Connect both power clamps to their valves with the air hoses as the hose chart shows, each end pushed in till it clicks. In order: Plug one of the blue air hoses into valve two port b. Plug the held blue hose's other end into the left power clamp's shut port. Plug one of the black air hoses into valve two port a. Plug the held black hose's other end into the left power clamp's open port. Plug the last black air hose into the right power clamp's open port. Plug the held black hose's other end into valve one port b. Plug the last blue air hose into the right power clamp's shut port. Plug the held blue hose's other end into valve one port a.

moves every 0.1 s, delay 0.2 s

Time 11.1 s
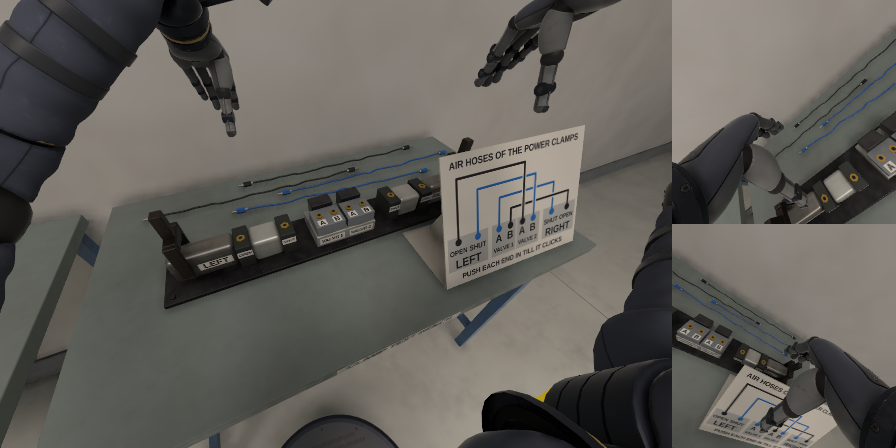C545 R565529353500600500473500596096t515488623i521606624m504606625r487607622l472604602e614545307 L453543364500600500527500404096t515512623i521394624m504394625r487393622l472396602e409538295

hold
R500498500 L500499500
R500495500e500495500 L500495500e500495500
R500490500e501490499 L500489499e500489500
R500485499e501484499 L500484499e500485500
R500480499e500481500 L500481499e500481500
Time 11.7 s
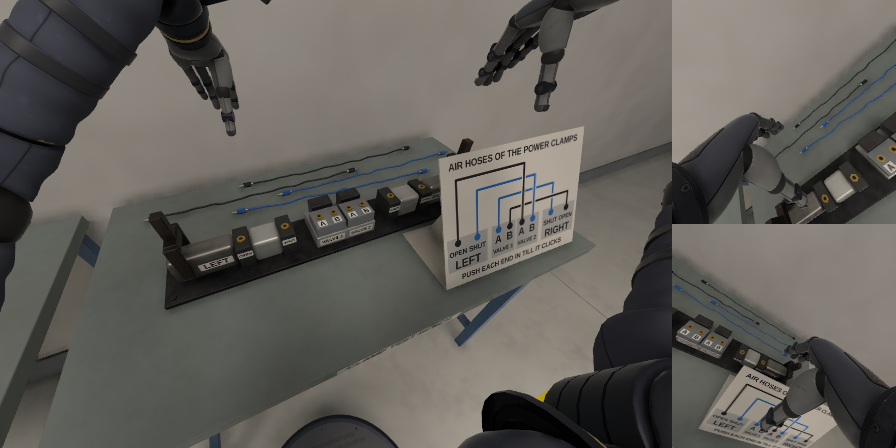C545 R565529353500600500473500596096t515488623i521606624m504606625r487607622l472604602e613545307 L453542364500600500527500404096t515512623i521394624m504394625r487393622l472396602e409539295

R500476499e498478502 L500477500e501478500
R500476500e497478503 L500476500e501477500
R499477500e498478502 L500476500e501478500
R499479500e500479500 L500478500e500479500
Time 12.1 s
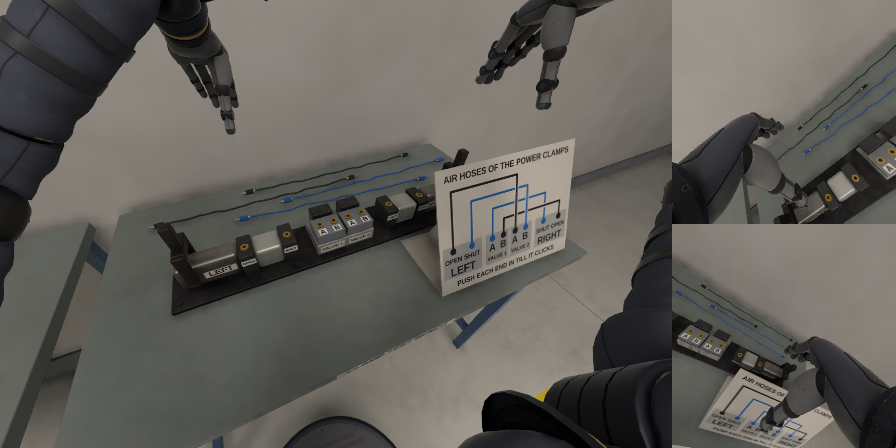C545 R565528353500600500473500596096t515488623i521606624m504606625r487607622l472604602e613544308 L453541364500600500527500404096t515512623i521394624m504394625r487393622l472396602e409537295

R500478500e500478500 L500478500e500478500
R500477500e500478500 L500478500e500478500
R500478499e500478500 L499478499e500479500
R500480499e501480499 L499480499e499480500
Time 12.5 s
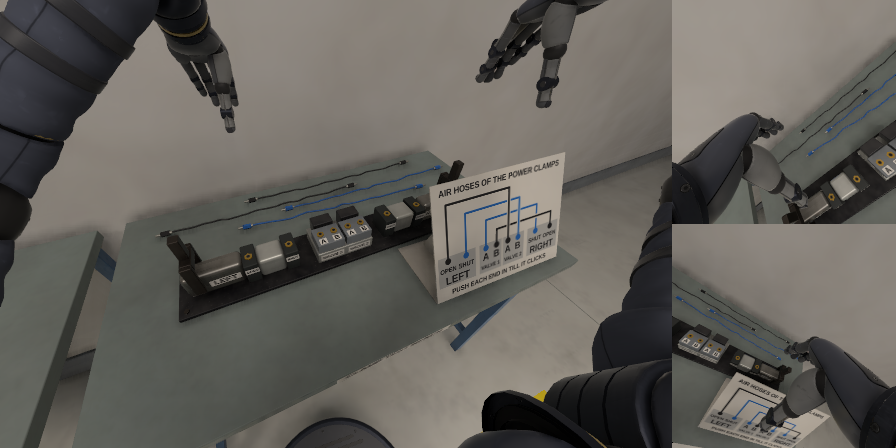C545 R565527353500600500473500596096t515488623i521606624m504606625r487607622l472604602e613544308 L453541364500600500527500404096t515512623i521394624m504394625r487393622l472396602e410537295

R500479500e501479499 L500480500e499479500
R500478500e500478500 L500479500e500478500
R500478500e500479500 L500478500e501479500
R500480500e500481500 L500480500e500480500
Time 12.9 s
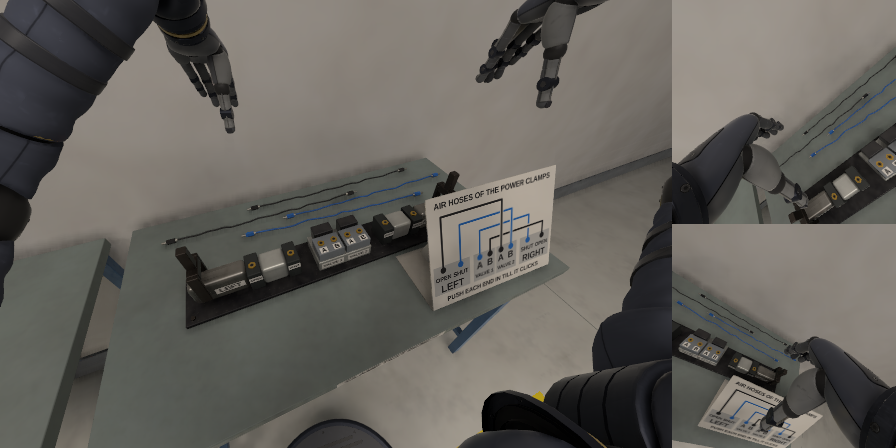C545 R565527353500600500473500596096t515488623i521606624m504606625r487607622l472604602e613545308 L453541364500600500527500404096t515512623i521394624m504394625r487393622l472396602e409538295

R500480500e500480500 L500480500e500480500
R499482499e501481499 L500481500e499481500
R500480499e501480499 L500480500e500480500
R500480500e500480500 L500480499e500480500
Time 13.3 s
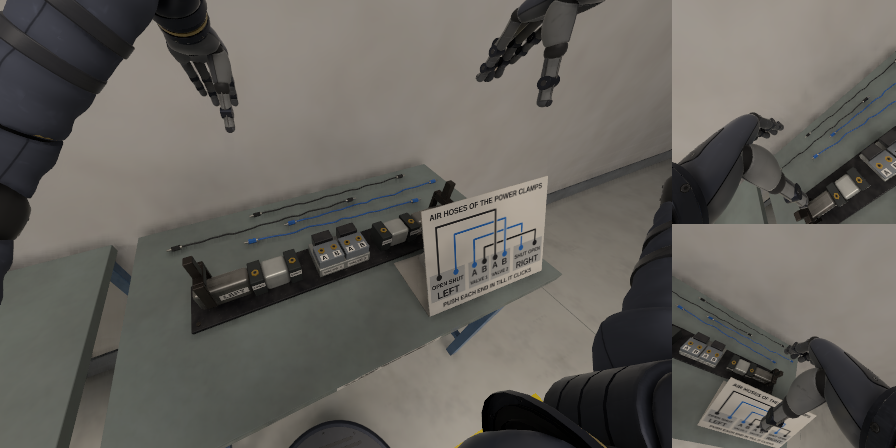C545 R565528353500600500473500596096t515488623i521606624m504606625r487607622l472604602e613545308 L453541364500600500527500404096t515512623i521394624m504394625r487393622l472396602e410538295

R500480500e500480500 L500480499e500480500
R500479500e500480500 L500479500e500480500
R500479500e500479500 L499479500e500479500
R499480500e500480500 L500481500e500480500
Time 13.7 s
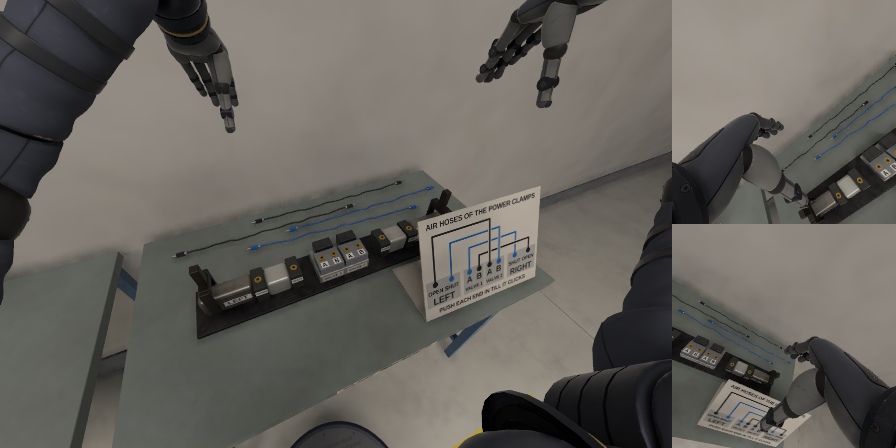C545 R565527353500600500473500596096t515488623i521606624m504606625r487607622l472604602e613544308 L453541364500600500527500404096t515512623i521394624m504394625r487393622l472396602e410537295

R499483499e501482499 L500483500e499483500
R500488499e503485497 L500487499e498486500
R500493500e503491497 L500493499e497491499
Re501498500 L500498500e500497500
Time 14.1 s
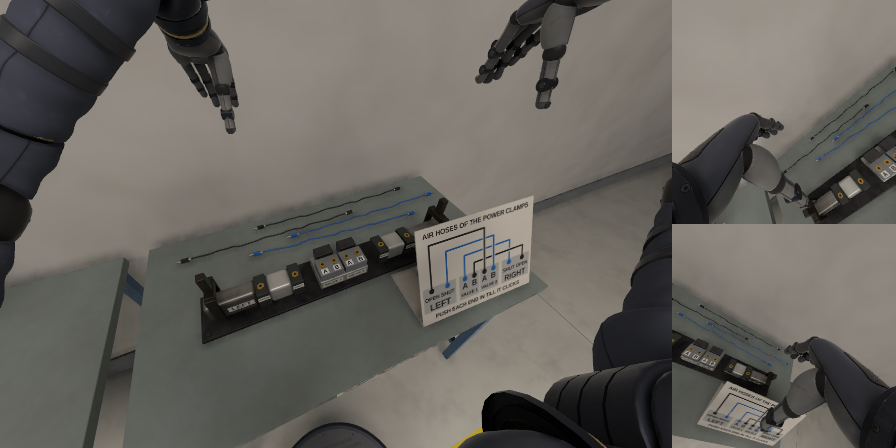C545 R565529353500600500473500596096t515488623i521606624m504606625r487607622l472604602e613544307 L453542364500600500527500404096t515512623i521394624m504394625r487393622l472396602e409538295

hold
hold
R500499500
hold
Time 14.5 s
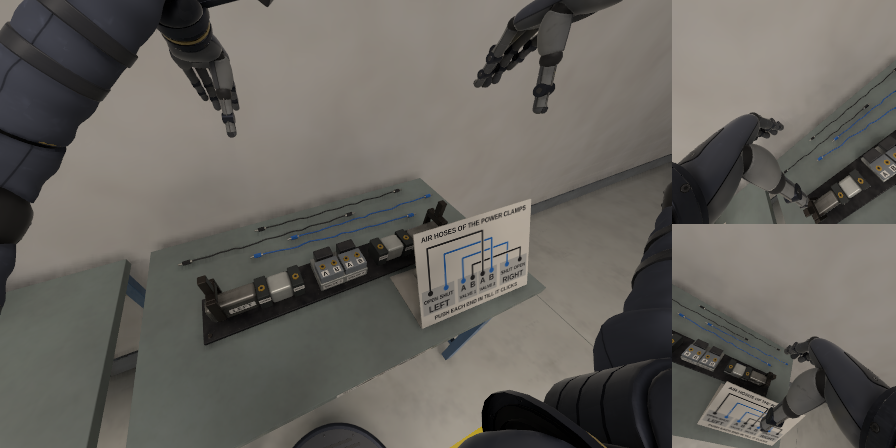C545 R565529353500600500473500596096t515488623i521606624m504606625r487607622l472604602e614545307 L453543364500600500527500404096t515512623i521394624m504394625r487393622l472396602e409538295

B503500503
B513500513
B527501528
L495503506 B539501541
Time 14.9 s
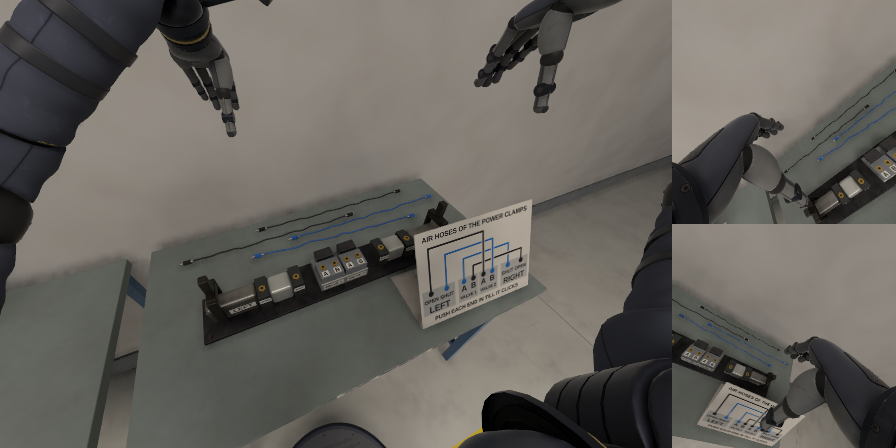C545 R565529353499600501473499596096t515488623i521606624m504606625r487607622l472604602e614545307 L453542364500600501527501404096t515512623i521394624m504394625r487393622l472396602e409538297

R492503511 B545502547
B545502546
B537501538
B523501523
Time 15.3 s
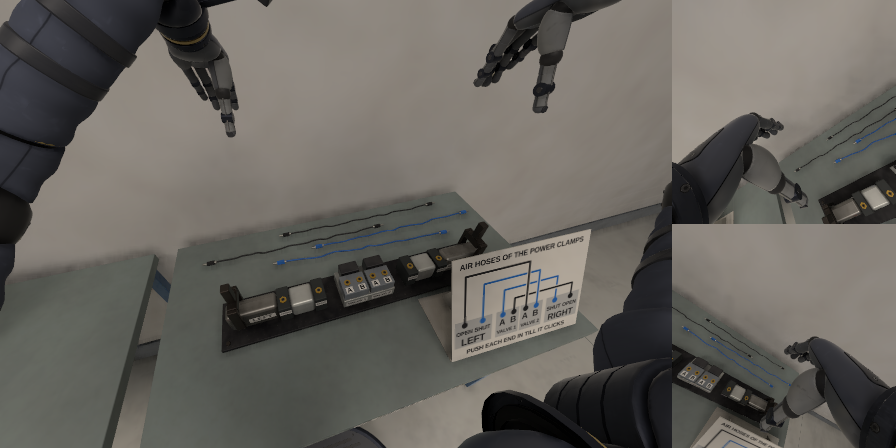C545 R565530353500600499473501596096t515488623i521606624m504606625r487607622l472604602e616545301 L453544364500600499527499404096t515512623i521394624m504394625r487393622l472396602e411538291

R506496486 L506494487
R510496482 L509493483
hold
hold
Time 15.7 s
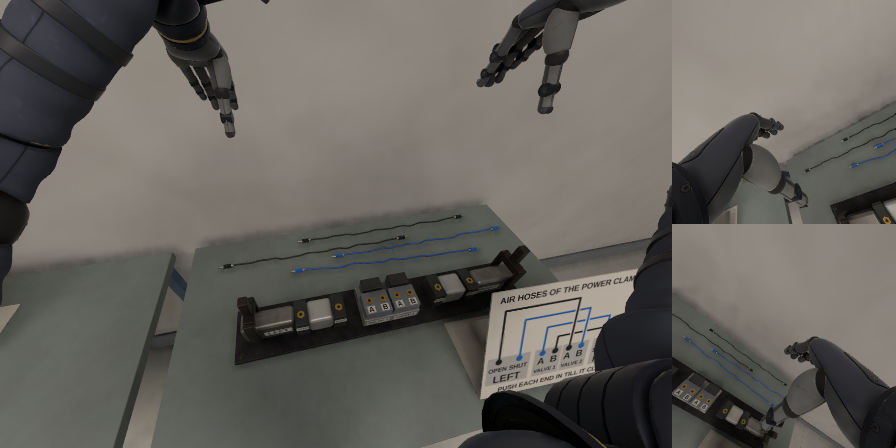C546 R566530350501600499473501596096t515488623i521606624m504606625r487607622l472604602e617545299 L454544360501600499527499404096t515512623i521394624m504394625r487393622l472396602e410538287

hold
hold
hold
L496507514
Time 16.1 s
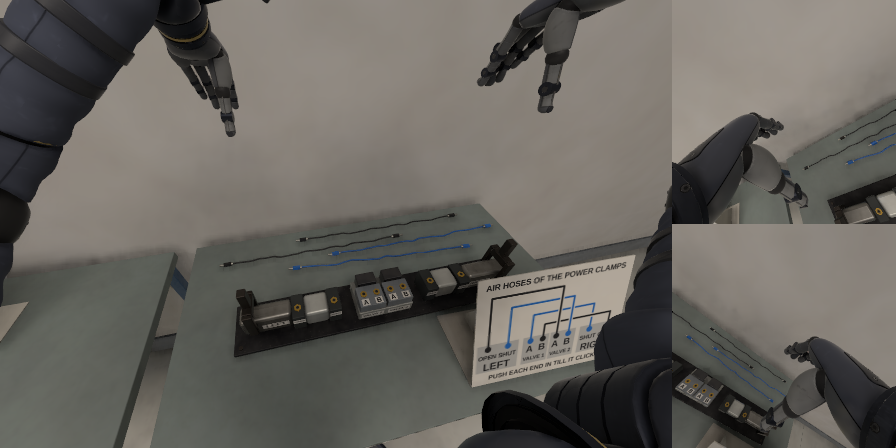C545 R565529353500600501473499596096t515488623i521606624m504606625r487607622l472604602e613545309 L453542364500600501527501404096t515512623i521394624m504394625r487393622l472396602e409538297

R501500501
hold
R503497490 L502496490
L499499497i499500500m500513500r500505501
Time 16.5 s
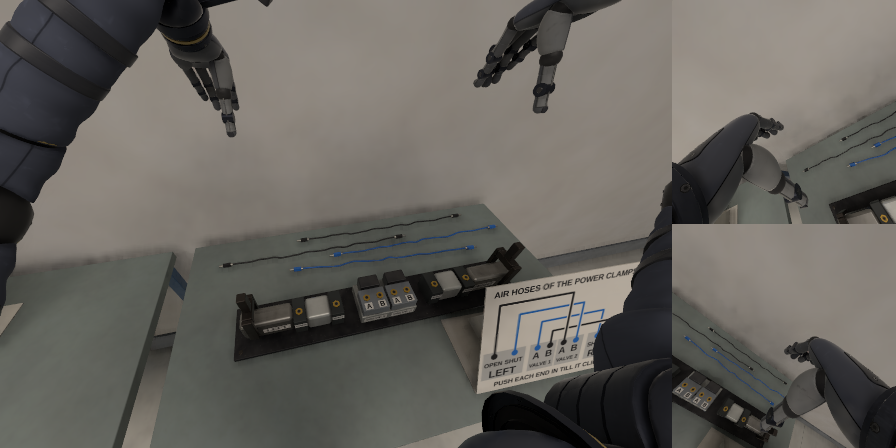C545 R565530353500600499473501596096t515488623i521606624m504606625r487607622l472604602e613545306 L453543364500600499527499404096t515512623i521394624m504394625r487393622l472396602e409538294

Li496500500m500539491r500528499l501515506
L498503506i495500500m501556468r501560478l505546502
Li496500500m502545454r502558452l507563477
Lm502521461r504532448l506546454
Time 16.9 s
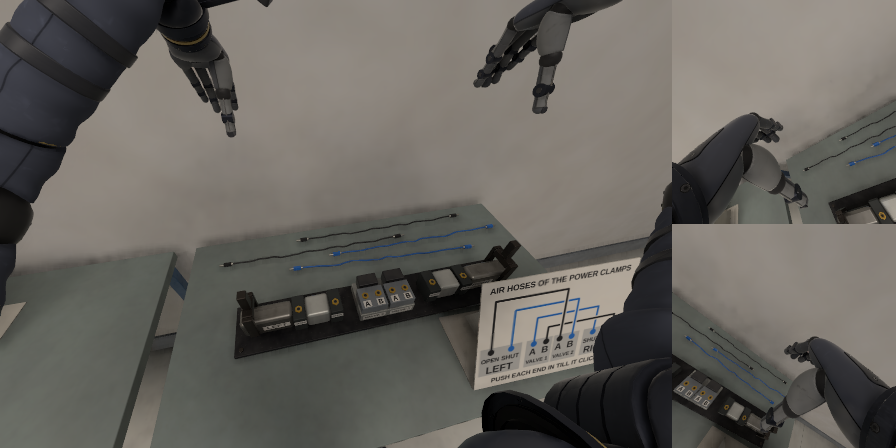C545 R565530354500600500473500596096t515488623i521606624m504606625r487607622l472604602e614545306 L453544364500600500527500404077t515512623i517395624m505445604r486443610l474430608e409538294

Lm501505480r502507468l503516460
Ll501501482
Lr500500498l500498495
Lr500500499l500499497
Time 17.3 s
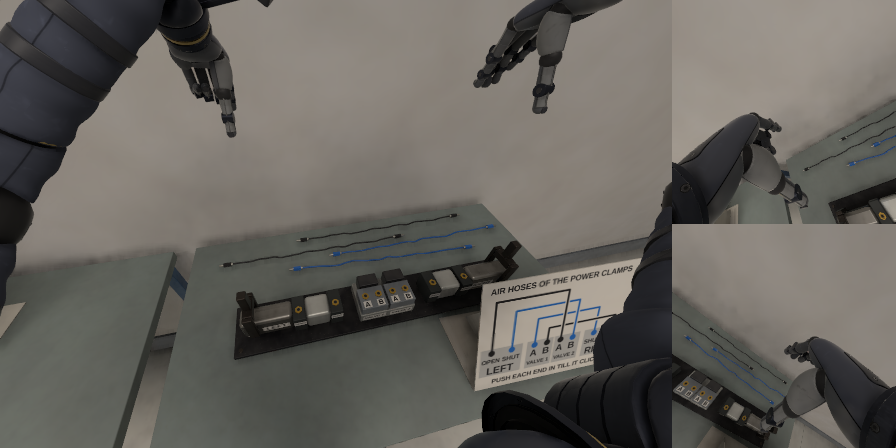C545 R565529354500600500473500596096t515488623i521606624m504606625r487607622l472604602e613545308 L453543364500600500527500404072t515512623i516395624m506456575r490460567l478461564e409539296

Ri498500500m500487500r500495501 Ll500499497
Ri496500500m500461491r500472499l501485506
Ri495500500m501444468r501440477l505454502 Ll501501499
Rm502455454r502442452l507437477
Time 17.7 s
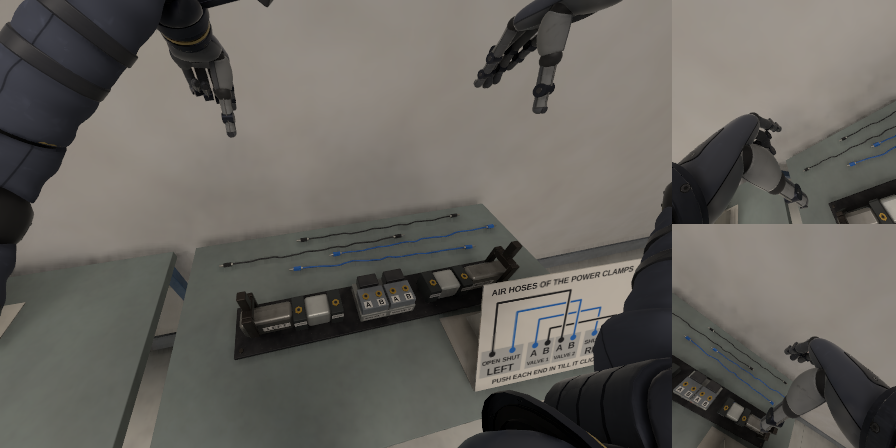C545 R565530354500600500473500596088t515488623i518605624m504577621r487586622l473594607e614545307 L453543364500600500527500404072t515512623i516395624m506456575r490460566l478460560e409538295

Ri498500500m502479461r505468448l506454454
Rm501495480r502494469l504483458
Rr500500490l501500481
Rr500500498l500502495
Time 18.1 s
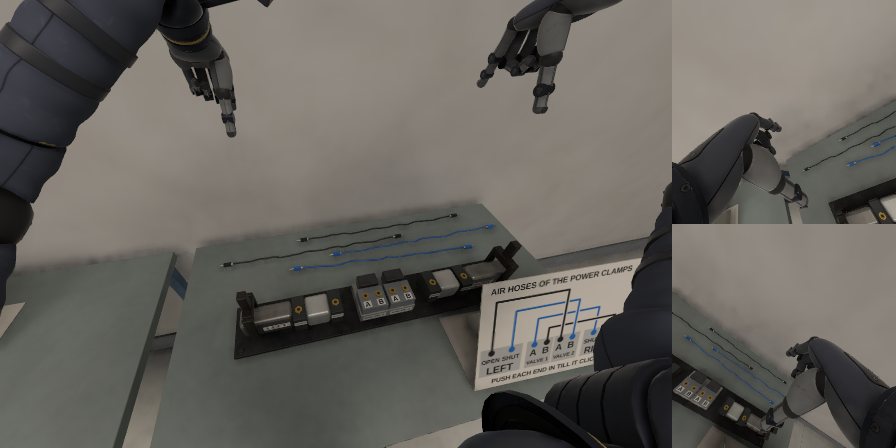C545 R565529354500600500473500596072t515488623i516605624m506544576r490540569l478537566e614545307 L453543364500600500527500404072t515512623i516395624m506456575r490460566l479461560e409538295

R501504501497504504500t500506502i500494502r500500499l501501497e504499495 L500501501501501500500t500494501i499511501
R505515505492513513500t500512501i500489501r500500499e516500481 L500506504505504501500t500488501i499517499
R509526508487521521500t500511501i500488501e522505473 L499511507510506502500t500487501i500515496
R510535509485525524500t500510499i500489496e521512473 L499515509514508504500t500489498i500513486
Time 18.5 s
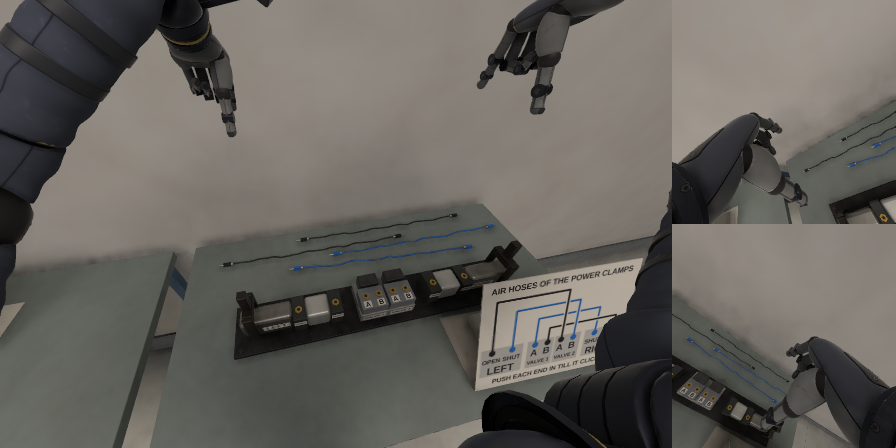C545 R566534355487599493485505599058t515497625i515596626m506544575r490540567l479539560e617545304 L453545366499600505523505403055t515503624i515409624m506456575r490460566l479461560e408540295

R508540510483526524500t500509494i500488488e518515475 L499519510516510505500t500489492i501512485
R505542510482525523500t500511488i501487483 L497522509517512506500t500487483i501510488
R503543509482526521500t501511484i501490487 L496525507518514506500t501490485i502510496
R500544508482526520500t501510488i501490494 L496526504519515507500t501490490i501506499
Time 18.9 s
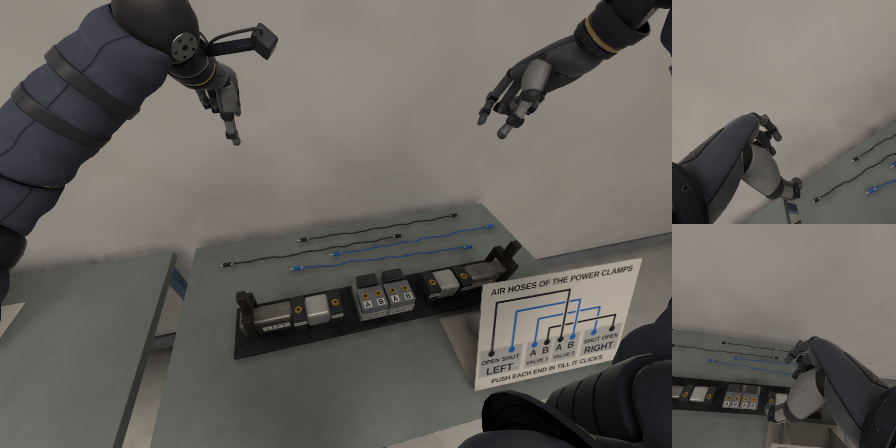C545 R567549358452586481513528595039t516509619i516581614m506544575r490540566l479539559e624550292 L452552370494596526509527404034t516489616i516424609m506456575r490460566l479461560e399550291

R498544508481526520500t501512493i501491499 L496527500519516508500t501490497i501505500
R497544509480526520500t500510497i500495499 L495529496519517509500t499497499i500504499m500500499
R495545509480526520500t499500499i500497499 L495530493518518509500t499502500i500502500
R492545510481526520500t500502499i501493498m500500498r500501498l500500499 L495530489517519510500t500499500
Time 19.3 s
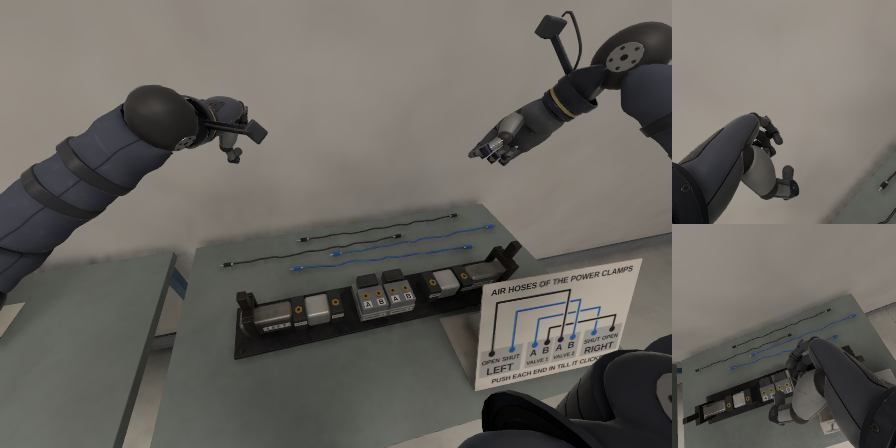C545 R566567362422561484534561572019t517522607i517570608m506544575r490540566l479539559e629552284 L450563372493584554482552417019t517478607i517431608m506456574r490460566l479461560e388564281

R490544511480526520500t501500500i500499500m500500499r500500499l500499500 L494530485517519511500e474522460
R488543511480526520500t501502500 L493531480517520511500t501495499m500500501
R486542511480526520500t500501500m500500501r500500501l500500501 L492530476516521512500t501495498i501505498m500500499r500500499l500500499
R484542513480526520500t500502500 L492530472514522513500t501499500i500499500m500500501r499500500l500500499
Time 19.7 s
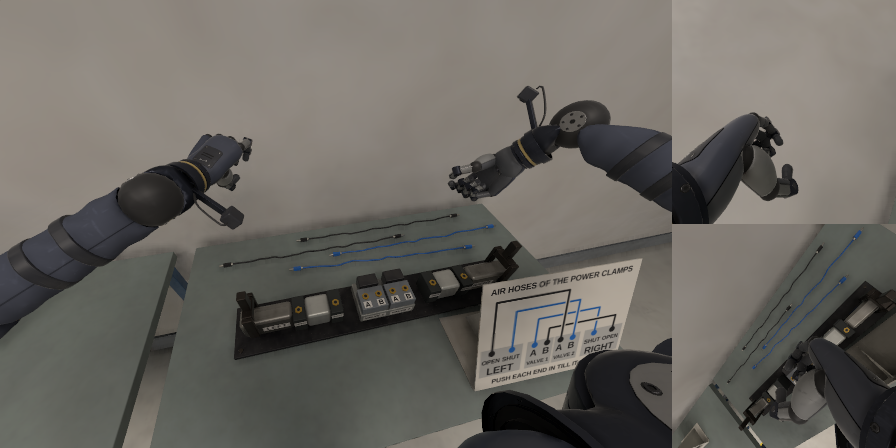C545 R560588369405529508530591530017t517524606i517568607m506544574r490540566l479539559e630553282 L448578365500564577447565446017t517476606i517432608m506456574r490460566l479461560e377575264

R483541514480526519500 L491529468513522513500t500500501i500499500l500499500
R481540515480525519500 L490529464512522513500m500500501l500500501
R480539516480526519500 L489528461511522513500
R479538517479526519500 L488528459510522513500r501500500
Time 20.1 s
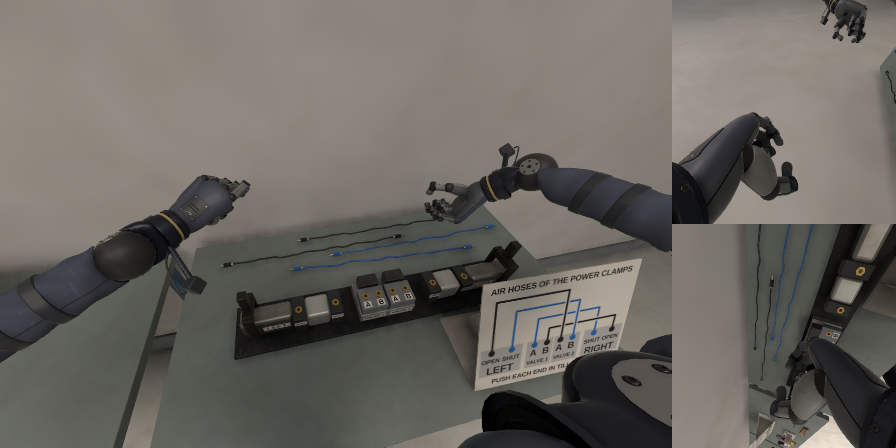C545 R552605376409508540505600493016t517525606i517568607m506544574r490540566l479539560e627559286 L444590350515549586422559480016t517475607i517432607m506456575r489460566l479461560e369577245

R482530515482522516500 L489523464508518512500
R490516508491512509500 L494512481504510506500
hold
L501499502499500500500
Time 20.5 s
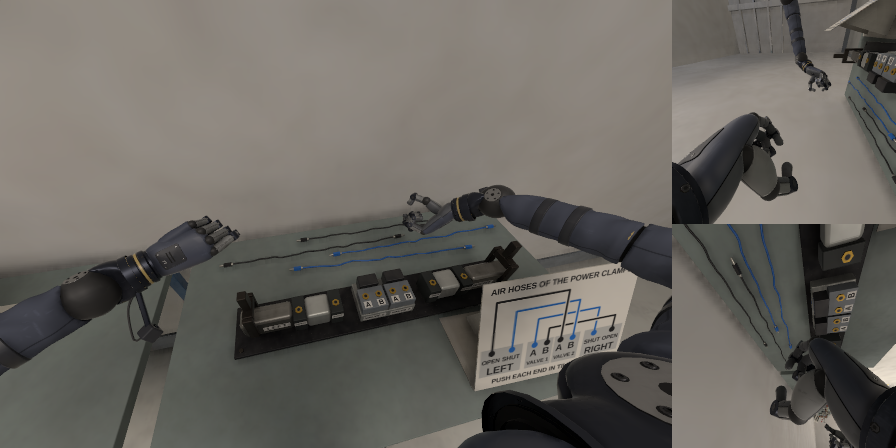C545 R547615382421502561482595475016t517525606i517568607m506544574r490540566l479539560e624566291 L442598338527544586413549503016t517475607i517432607m506456575r490460566l479461560e365573233

hold
hold
L499500500
hold
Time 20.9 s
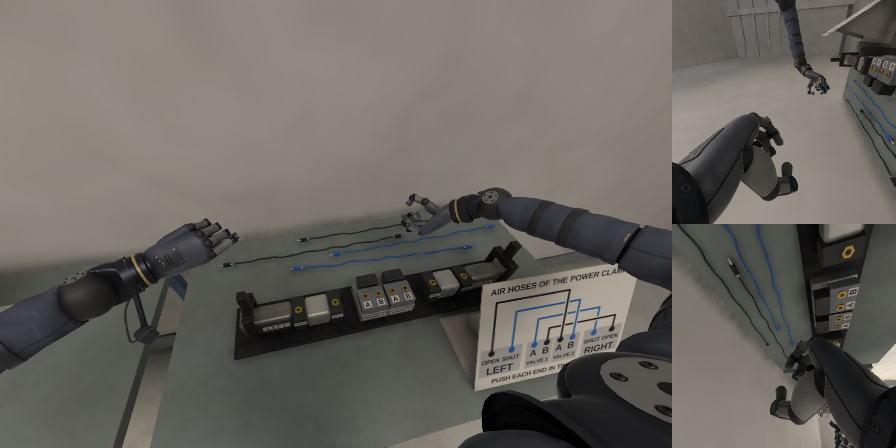C545 R547615382421501561482595475016t517525606i517568607m506544574r490540566l479539560e624566291 L442597338527544585413549502016t517475607i517432607m506456575r491460566l479461560e365572234

R499499500 L498500500
R499499500
hold
hold
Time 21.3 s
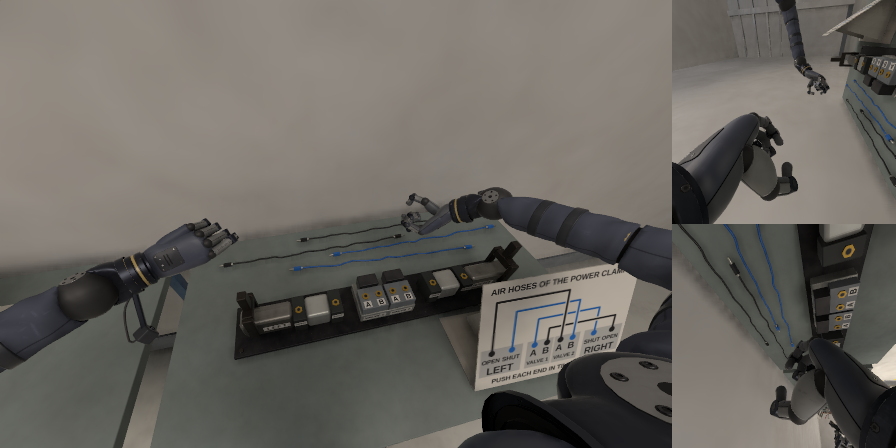C545 R547615382421501561482595475016t517525606i517568607m506544574r490540566l479539560e624566291 L441597338527545585413549502016t517475607i517432607m506456575r491460566l479461560e365572233

R497505503493507506500 L497503496500502501500
R495510506485515512500 L495507492500504503500
R492514509480519516500 L493510488500505504500
R490516511478521518500 L492513484500507505500
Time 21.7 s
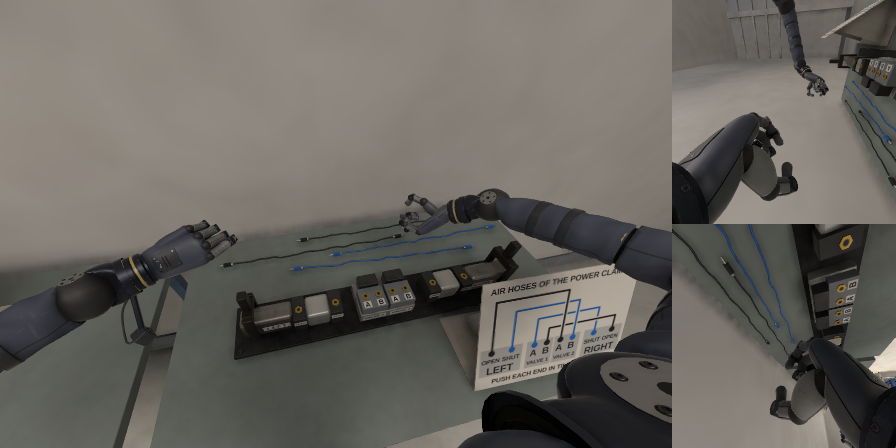C545 R546617384428502569471590467016t517525606i517568607m506544574r490540566l479539560e623567292 L440599337529545584412547505016t517475607i517432607m506456575r491460566l479461560e364571232

R489519512478523518500 L490516480499508506500
R487521513478524518500 L488518477499509507500
R485523513477523518500 L487519474499510507500
R485524513477523518500 L486521472498511508500
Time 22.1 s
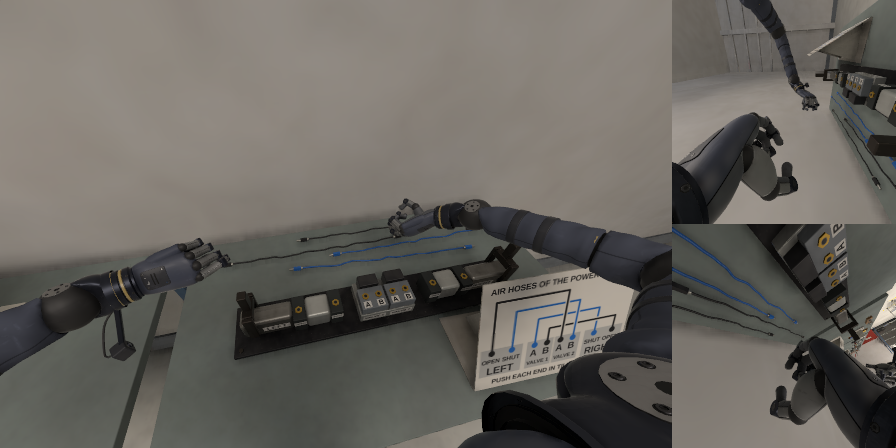C545 R541627391456514589432560457016t517525606i517568607m506544574r490540566l479539560e619573297 L436607327535549580409538517016t517475607i517432607m506456575r491460566l479461560e363568227

R484525513477523518500 L485523470497512509500
R483526513477523518500 L484523468497513510500
R483526513477523517500 L483523466496513511500
R482526511477523517500 L483523466496514512500
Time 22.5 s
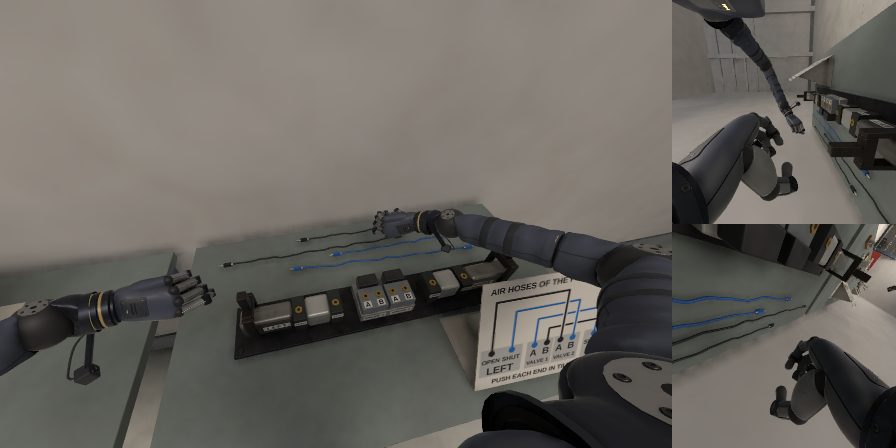C545 R535639397481538591408524471016t517525606i517568607m506544574r490540566l479539560e611578304 L429617313541557571409526532016t517475607i517432607m506456575r491460566l479461560e362564221

R481525510477523517500 L482523465495514512500
R480525508477524517500 L482523465495514512500
R479524507477525516500 L482523465495514512500
R479523505478525516500 L482522465494515512500
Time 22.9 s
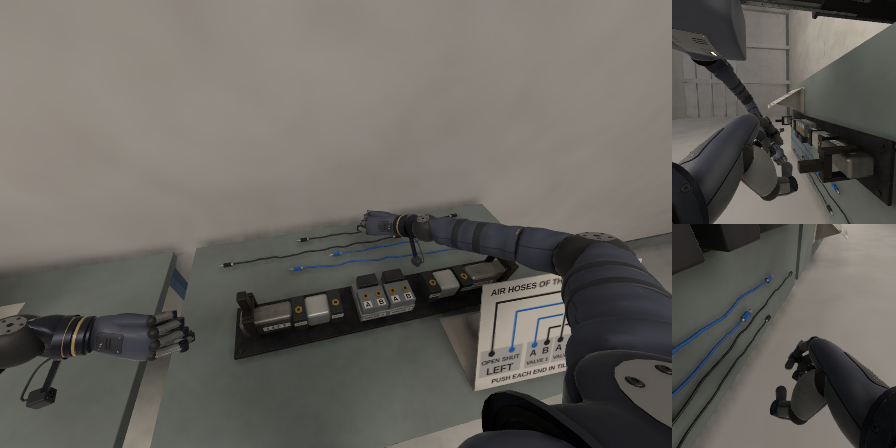C545 R527652401498565576400494503016t517525606i517568607m506544574r490540566l479539560e600580313 L421628297544569558414512550016t517475607i517432607m506456575r491460566l479461560e362561216

R479521503479525515500 L481521466493515511500
R479521501478526515500 L482520467494514511500
R479519500479527515500e472504513 L483519468494514511500
R479518498480527514500e474507509 L484518470494513511500
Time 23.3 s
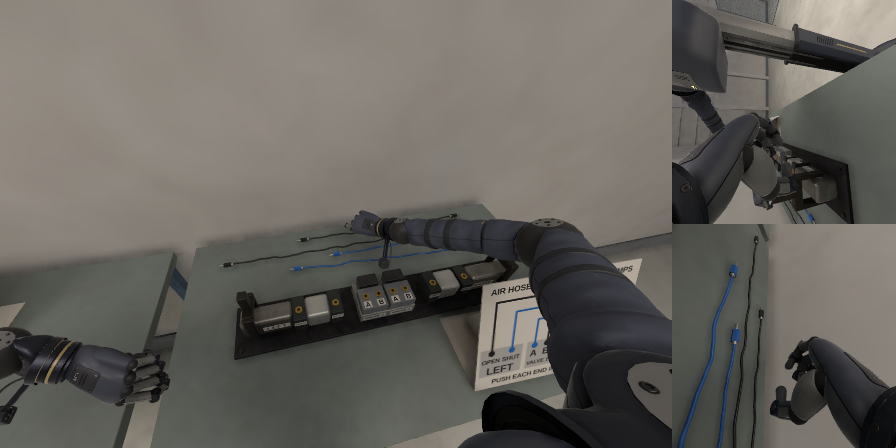C545 R518662401505587549413479545016t517525606i517568607m506544574r490540566l479539560e587580321 L413637281542580543425504566016t517475607i517432607m506456575r491460566l479461560e362560213

R481517495480528513500 L484516473494512510500
R482515495480528513500 L486514475494512509500
R484514494481528513500 L487512478495510508500
R486512494481528513500 L489510482495509507500
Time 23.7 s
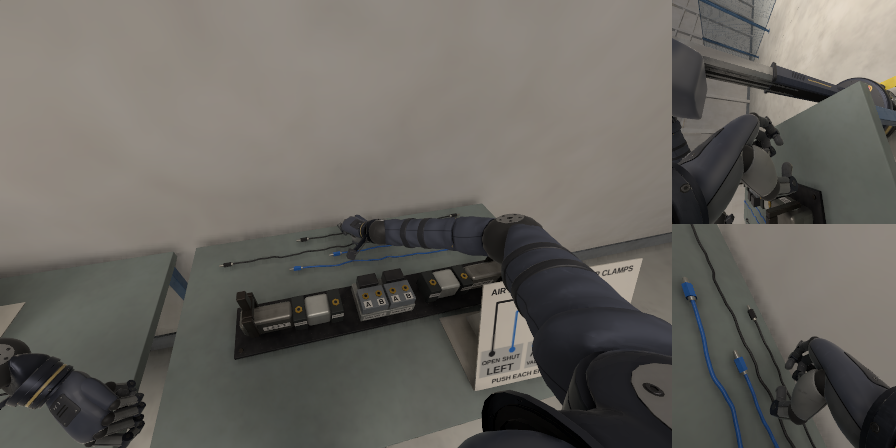C545 R510669398500598519445484582016t517525606i517568607m506544574r490540566l479539560e576583325 L406644269536589528438500579016t517475607i517432607m506456575r491460566l479461560e363559212

R490509494483526511500 L492508485496507505500
R492506496486522509500 L494506489497505504500
R496504497492513506500 L497503494
L499501499500501501500
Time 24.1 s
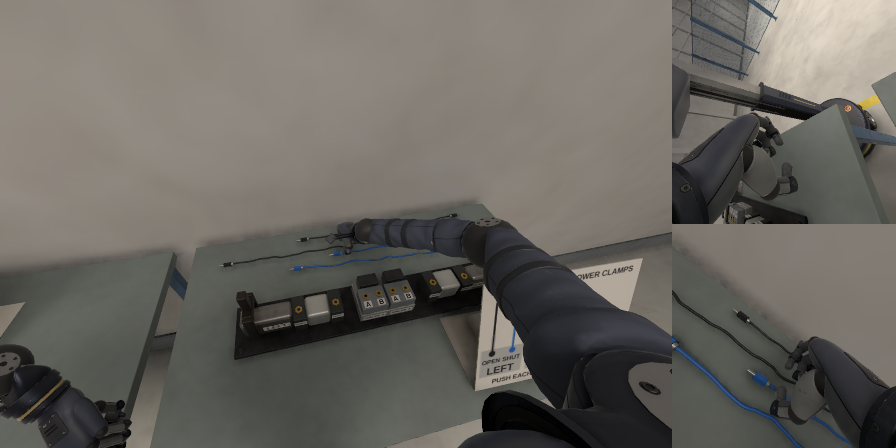C545 R505673395488599499477498597016t517525606i517568607m506544574r490540566l479539560e569586325 L403647263533592521446500584016t517475607i517432607m506456575r491460566l479461560e363560212

L501500500
hold
hold
hold
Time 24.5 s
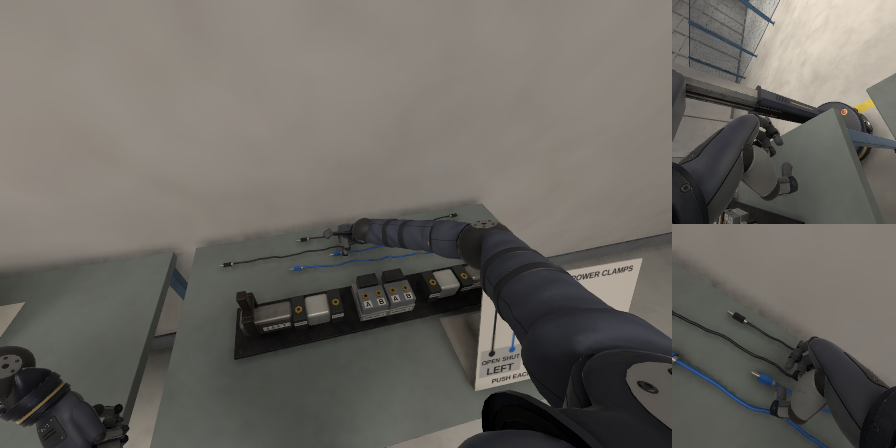C545 R505673395486599498480500598016t517525606i517568607m506544574r490540566l479539560e569587325 L402647263532592521446500584016t517475607i517432607m506456575r491460566l479461560e363560212

hold
L501500500
R501500501
hold
R500500500
hold
R498504500
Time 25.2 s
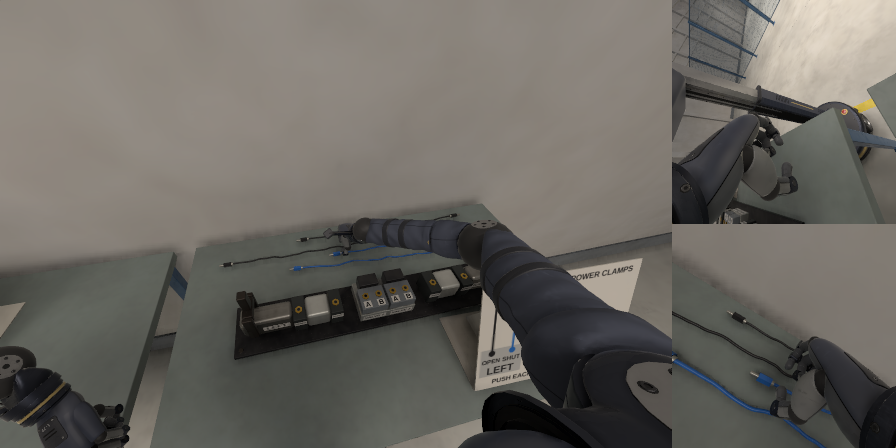C545 R505673395486599498480499598016t517525606i517568607m506544574r490540566l479539560e569587325 L403648263532592521446500584016t517475607i517432607m506456575r491460566l479461560e362560212

R494510500499499500500
R491516500499498500500
R491521501e478509499 L500500500
R492522500500499500500
